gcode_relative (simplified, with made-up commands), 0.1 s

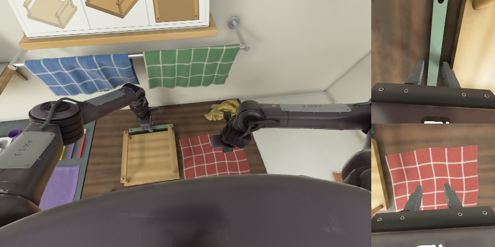R 352 -193 933, 26 1 -97, 0 -100 -1, 44. L 554 129 804, 0 -5 -100, -100 0 0, 37. Base. Head -8 60. Camera 122 -10 1556, 49 -7 -87, -14 -99 0

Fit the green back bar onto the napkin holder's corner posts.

T2 G91 G1 X-0.3 Y-0.3 Z-3.0
